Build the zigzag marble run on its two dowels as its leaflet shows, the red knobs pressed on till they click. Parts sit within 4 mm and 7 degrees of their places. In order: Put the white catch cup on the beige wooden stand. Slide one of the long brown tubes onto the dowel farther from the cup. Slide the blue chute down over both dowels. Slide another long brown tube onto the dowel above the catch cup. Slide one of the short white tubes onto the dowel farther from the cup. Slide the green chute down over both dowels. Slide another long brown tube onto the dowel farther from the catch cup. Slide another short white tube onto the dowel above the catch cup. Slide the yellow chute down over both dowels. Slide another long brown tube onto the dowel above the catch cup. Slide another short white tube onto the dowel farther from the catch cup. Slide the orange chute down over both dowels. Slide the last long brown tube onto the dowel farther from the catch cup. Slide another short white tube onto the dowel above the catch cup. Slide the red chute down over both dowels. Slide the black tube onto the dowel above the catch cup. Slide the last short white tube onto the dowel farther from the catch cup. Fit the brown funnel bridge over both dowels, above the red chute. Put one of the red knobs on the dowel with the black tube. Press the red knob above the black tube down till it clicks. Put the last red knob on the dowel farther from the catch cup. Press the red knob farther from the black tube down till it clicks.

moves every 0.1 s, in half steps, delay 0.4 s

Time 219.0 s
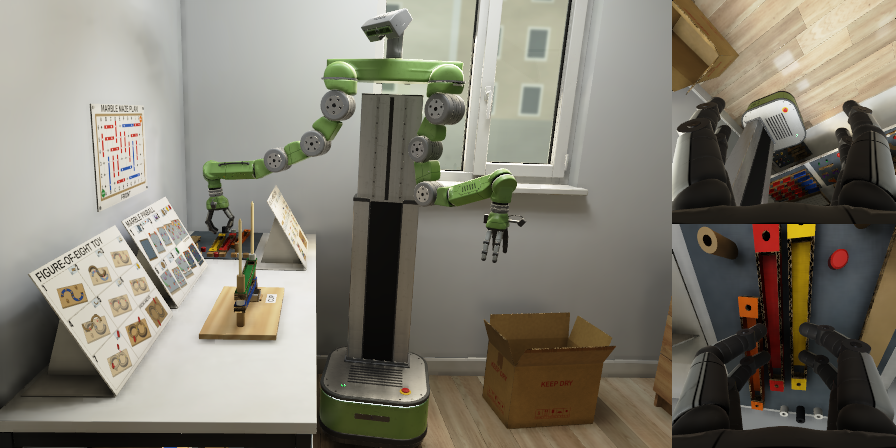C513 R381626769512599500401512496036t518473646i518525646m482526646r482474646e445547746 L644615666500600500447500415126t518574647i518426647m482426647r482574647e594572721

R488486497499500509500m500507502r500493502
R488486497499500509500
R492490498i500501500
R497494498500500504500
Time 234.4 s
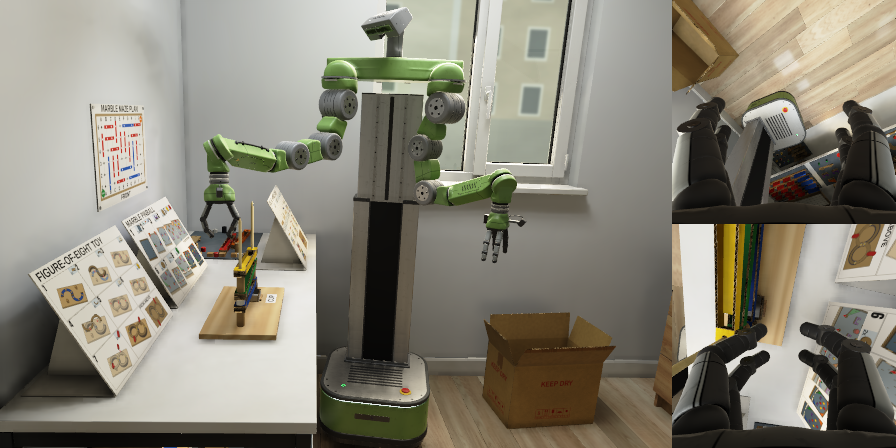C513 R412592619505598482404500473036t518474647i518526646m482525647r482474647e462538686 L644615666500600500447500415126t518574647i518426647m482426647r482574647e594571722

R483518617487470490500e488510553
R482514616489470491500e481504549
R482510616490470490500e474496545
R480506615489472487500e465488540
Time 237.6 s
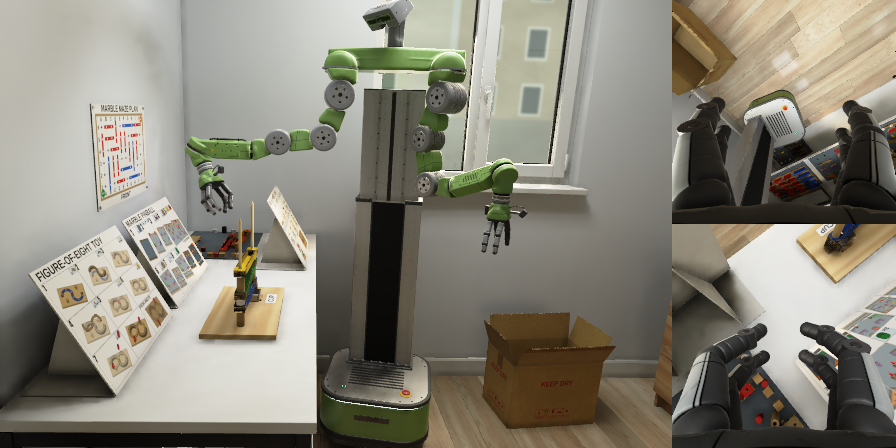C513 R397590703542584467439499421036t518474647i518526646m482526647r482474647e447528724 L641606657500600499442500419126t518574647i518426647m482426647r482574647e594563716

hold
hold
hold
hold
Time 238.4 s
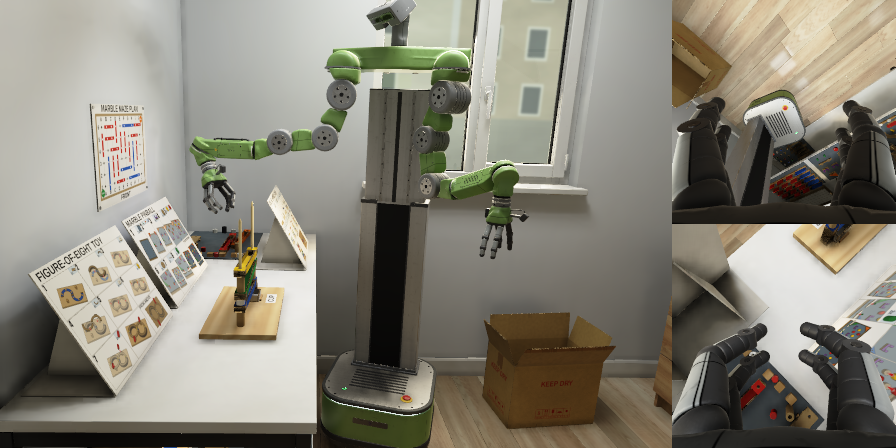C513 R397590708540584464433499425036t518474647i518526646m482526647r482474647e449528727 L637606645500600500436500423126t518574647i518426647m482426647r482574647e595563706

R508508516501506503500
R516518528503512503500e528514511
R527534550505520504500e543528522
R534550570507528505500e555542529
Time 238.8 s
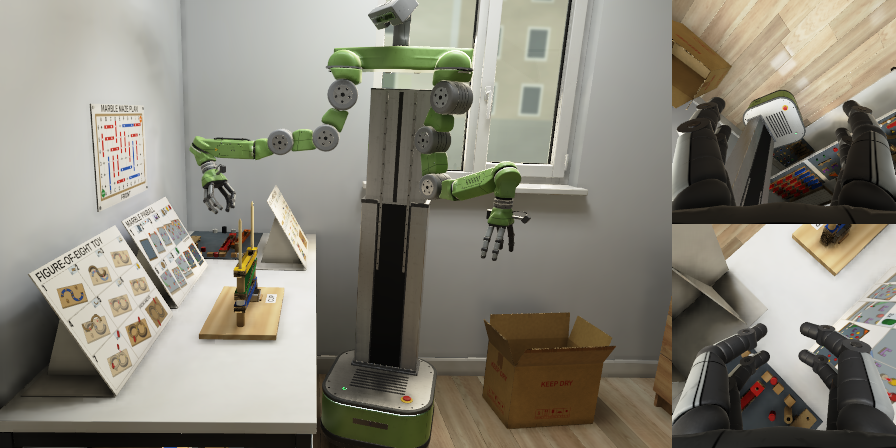C513 R397590706539585464433500425036t518474647i518526646m482526647r482474647e449528726 L638607644500600500436500423126t518574647i518426647m482426647r482574647e595563705

R534568585505534504500
R525572592503534503500
R515576595498530499500
R504572590495524496500
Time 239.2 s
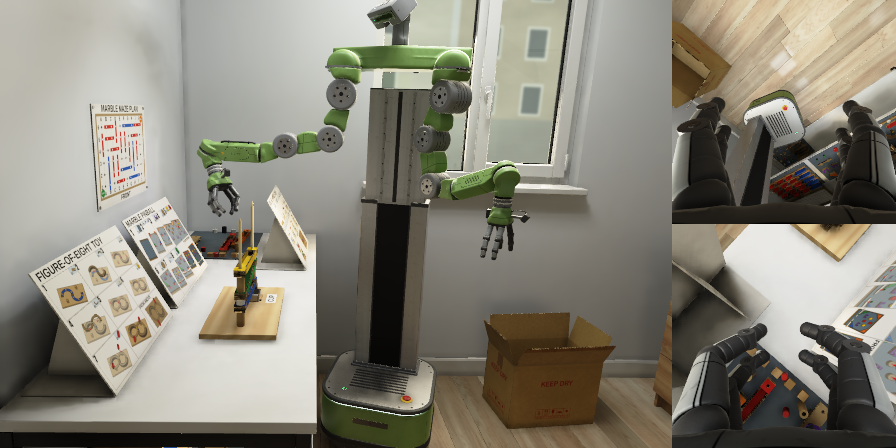C513 R401596714533587463426500433036t518474647i518526646m482526647r482474647e454531729 L638607644500600500436500423126t518574647i518426647m482426647r482574647e595562705

R498554568495516496500
R498534542496508498500
R500516522
R503504510
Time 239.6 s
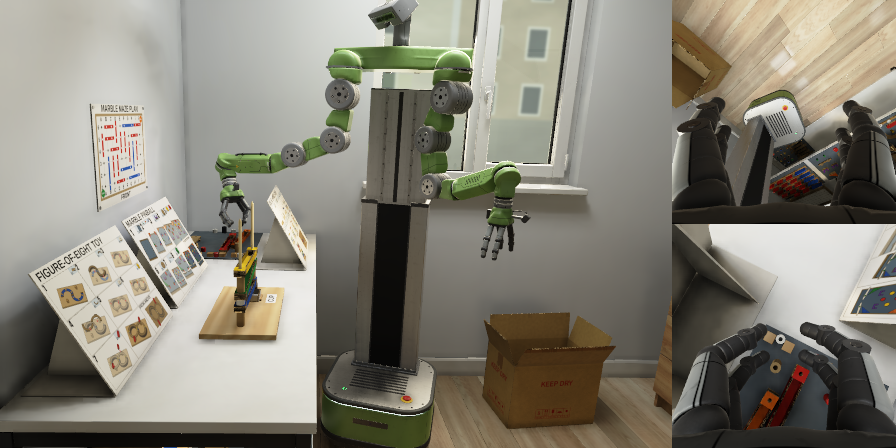C513 R405611733524587456412500452036t518474647i518526646m482526647r482474647e462541737 L638607644500600500436500423126t518574647i518426647m482426647r482574647e595563706

R501498503
R502498501500502500500
hold
R500500500
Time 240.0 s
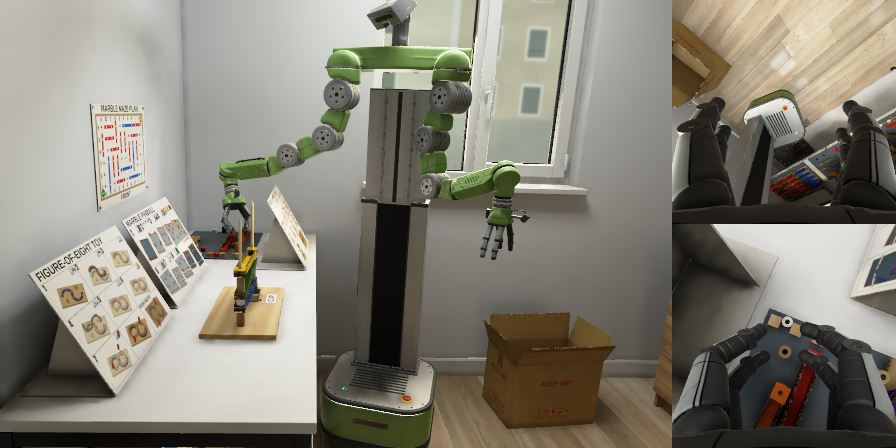C513 R404618741523585452410500457036t518474647i518526646m482526647r482474647e458542744 L637606644500600500436500423126t518574647i518426647m482426647r482574647e595563705

hold
R503500499
R503506497
R503516497
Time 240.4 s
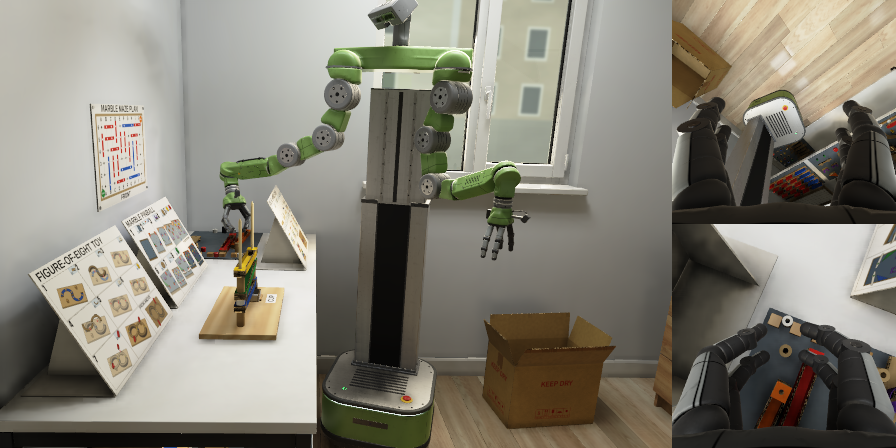C513 R404618742523585452409500458036t518474647i518526646m482526647r482474647e458542744 L638607644500600500436500423126t518574647i518426647m482426647r482574647e595563705

R502530496500498500500
R500540496
R502546496
R503544499
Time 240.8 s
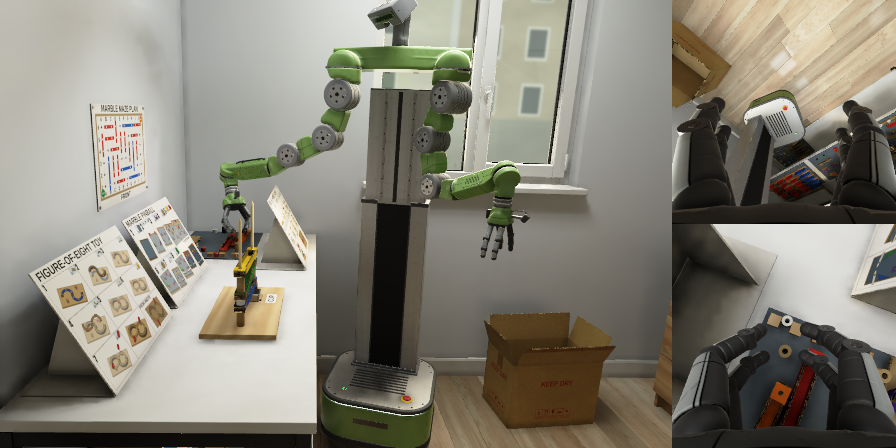C513 R404619741523585452409500458036t518474647i518526646m482526647r482474647e458542744 L638607644500600500436500423126t518574647i518426647m482426647r482574647e595563705

R502534501501500503500
R500524500
R502516501
R502508501
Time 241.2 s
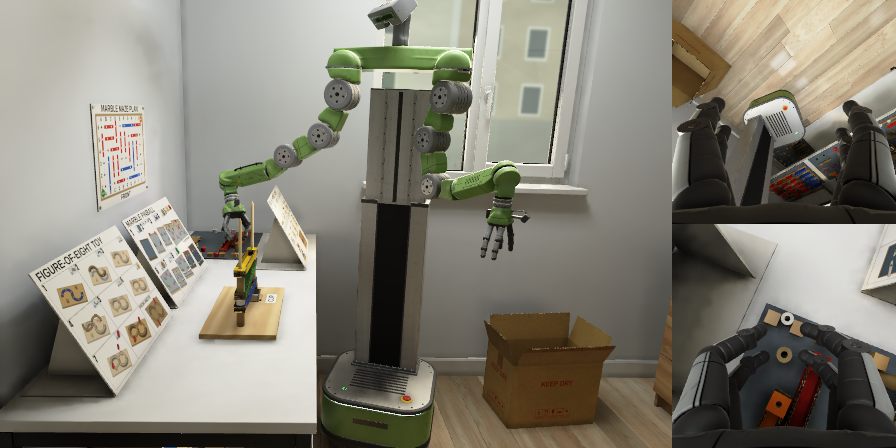C513 R404628740524584452410500457036t518474647i518526646m482526647r482474647e455543745 L638606644500600500436500423126t518574647i518426647m482426647r482574647e595563705

R502504501
hold
hold
hold
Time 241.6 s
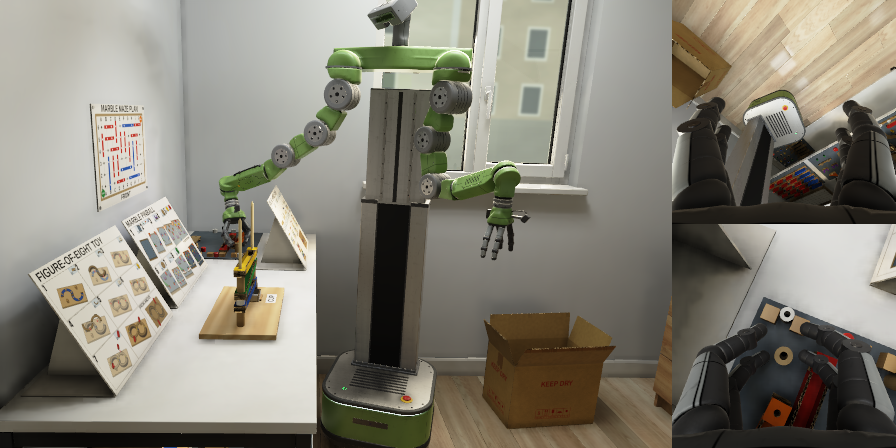C513 R404633741523585452410500457036t518474647i518526646m482526647r482474647e453543746 L638607644500600500436500423126t518574647i518426647m482426647r482574647e595563705

hold
hold
R502498496
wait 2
R503498499
hold
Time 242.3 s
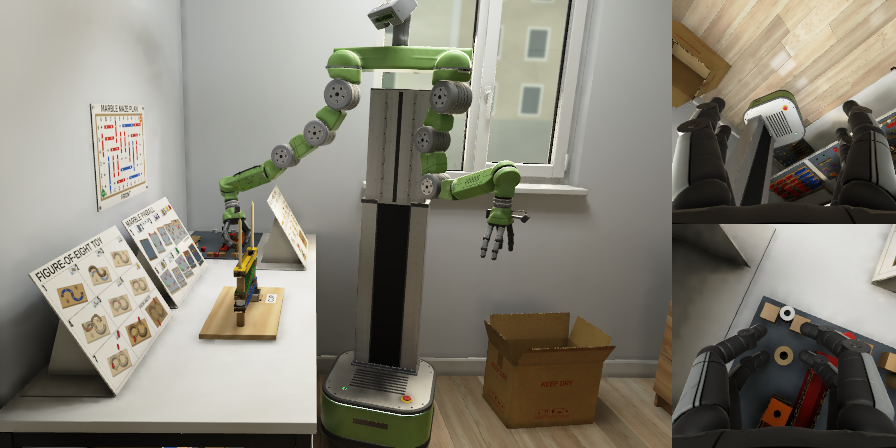C513 R404634741523585452410500457036t518474647i518526646m482526647r482474647e453543746 L638607644500600500436500423126t518574647i518426647m482426647r482574647e595563705

Rm500491500r500510500
Rm500490501r500510501
Rm500490500r500510500
Rm500492499r500509499
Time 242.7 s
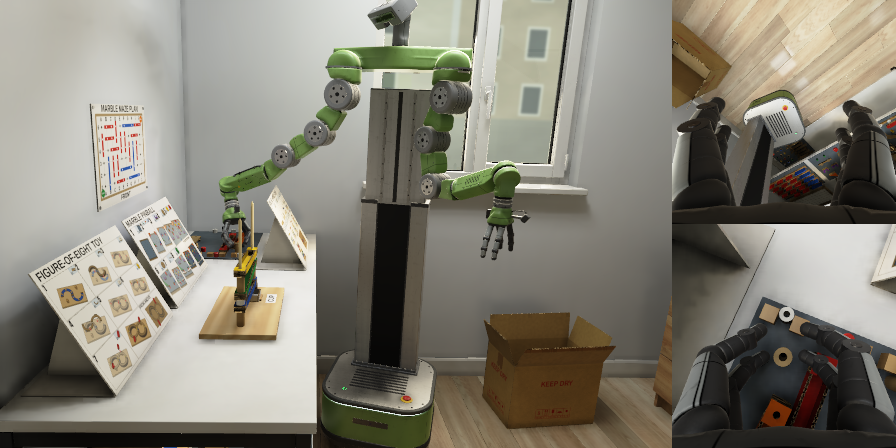C513 R404634740523585452410500457036t518474647i518526646m482526647r482474647e453543745 L638607644500600500436500423126t518574647i518426647m482426647r482574647e595563705

Rm500490498r500510498
Rm500487497r500512498
Rr500513497
hold
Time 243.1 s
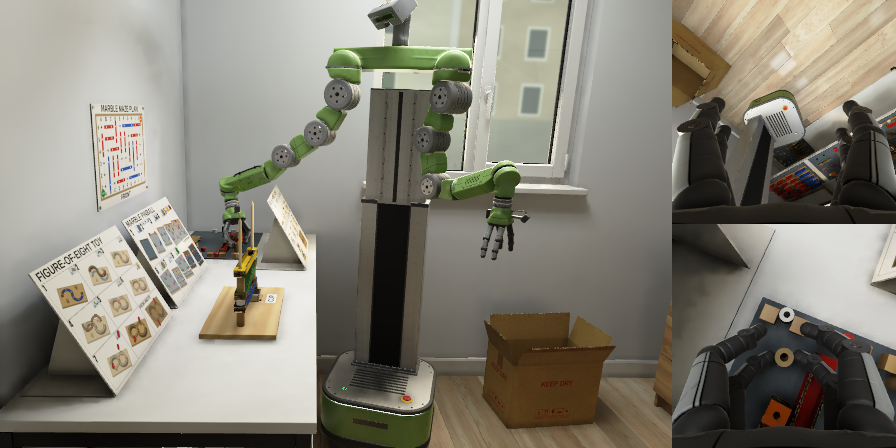C513 R404634740523585452410500457036t518474647i518526646m482518648r482482647e453543745 L638607644500600500436500423126t518574647i518426647m482426647r482574647e595563705

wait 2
R502488501
R503476499
R503456486500502500500
R507442468
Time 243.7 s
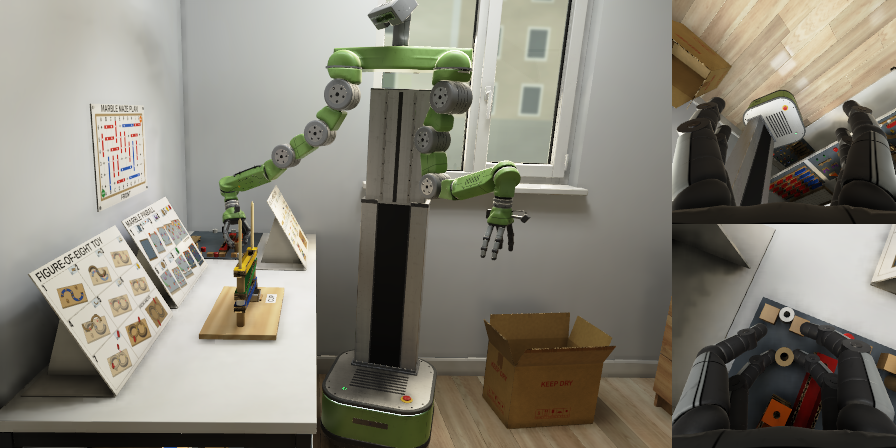C513 R404633740523585452410500457036t518474647i518526646m482516648r482484649e453543745 L638607644500600500436500423126t518574647i518426647m482426647r482574647e595563705

R512434440498504499500e544512462
R516432414498506499500
R519432395498506499500
R521430390
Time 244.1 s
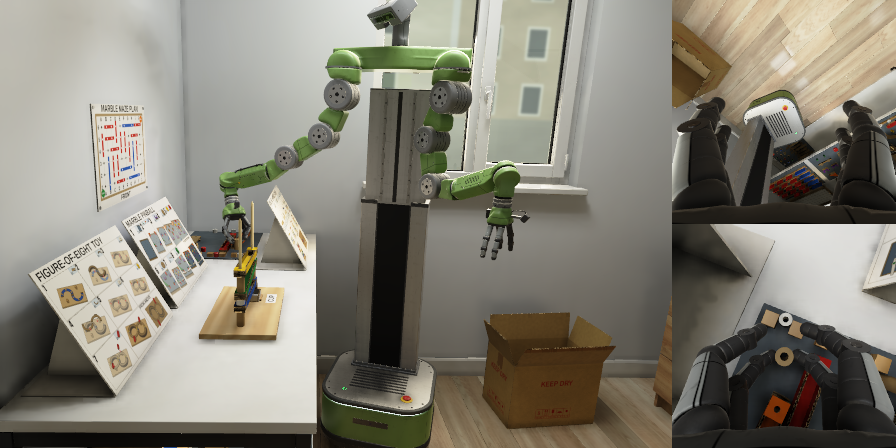C513 R404627739522585452410500457036t518474647i518526646m482517649r482484649e456544744 L637606644500600500436500423126t518574647i518426647m482426647r482574647e595563705

R521428390497504497500
R523426391497506497500
R525424391
R526422394498504499500
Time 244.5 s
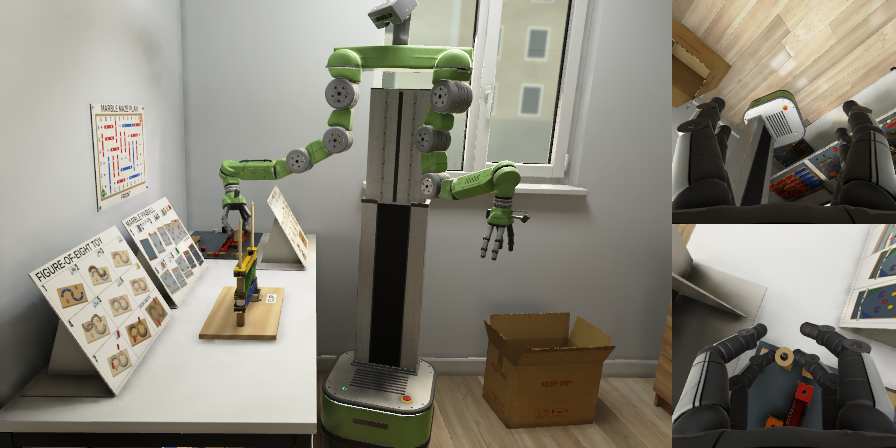C513 R407613720520585452408499461036t518474647i518526646m482517649r482484649e467546734 L638607644500600500436500423126t518574647i518426647m482426647r482574647e595562706

R526420394498504499500
R528418395496504498500
R527418397496504498500
R527418397496506498500
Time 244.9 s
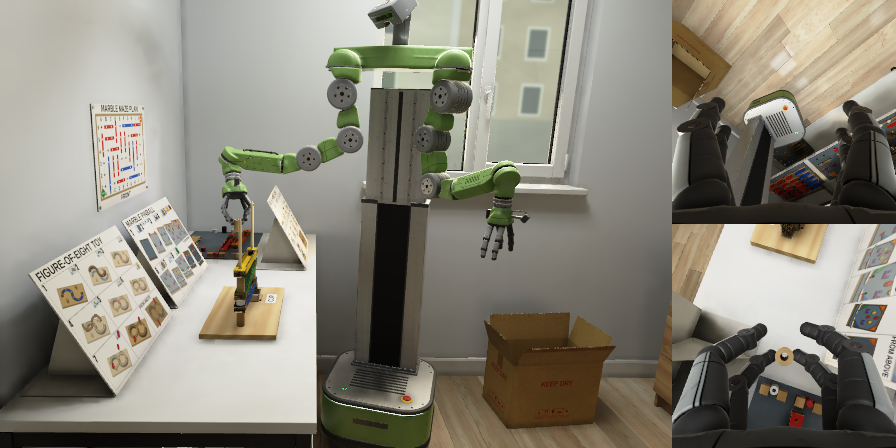C513 R412598697519585451407500464036t518474647i518526646m482517649r482484649e476542726 L638607644500600500436500423126t518574647i518426647m482426647r482574647e595562706

R528418395498506499500
R528420395498506499500e498486473
R528422395498506499500e493492469
R531424394498508499500e488492465
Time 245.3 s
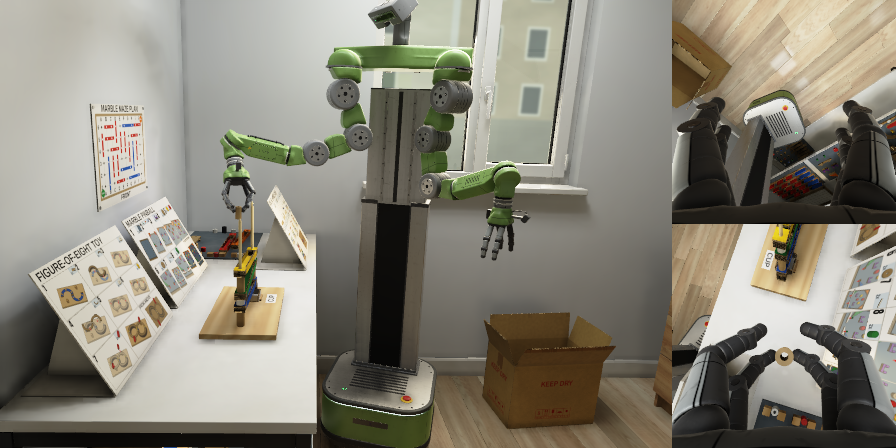C513 R417581676517585451406499467036t518474647i518526646m482517649r482484649e482537721 L638607644500600500436500423126t518574647i518426647m482426647r482574647e595562706

R533430393498510499500e491488464
R538438390498514499500e496486462
R544448388498518499500e501486460
R549462386498520499500e509492458
